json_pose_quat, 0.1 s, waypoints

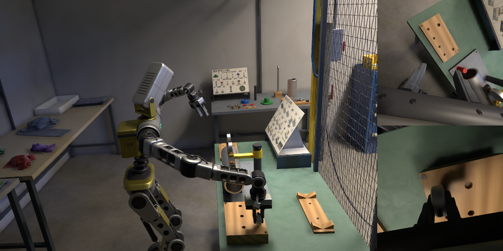R 514 -520 870, -1 0 -100, -99 13 1, 20. L 392 339 1099, 41 0 -91, 55 -80 25, 56. Base. Camera 203 -1639 1775, 4 94 -35, 99 -8 -10
{"right": {"position": [0.514, -0.520, 0.870], "rotation": [0.003, 0.661, -0.751, -0.002], "gripper": 0.020}, "left": {"position": [0.392, 0.339, 1.099], "rotation": [0.067, 0.927, 0.311, 0.198], "gripper": 0.056}, "base": [0.000, 0.000, 0.000]}

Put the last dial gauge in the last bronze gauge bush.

{"right": {"position": [0.514, -0.520, 0.913], "rotation": [-0.002, 0.660, -0.751, -0.001], "gripper": 0.009}, "left": {"position": [0.392, 0.340, 1.099]}, "base": [0.000, 0.000, 0.001]}
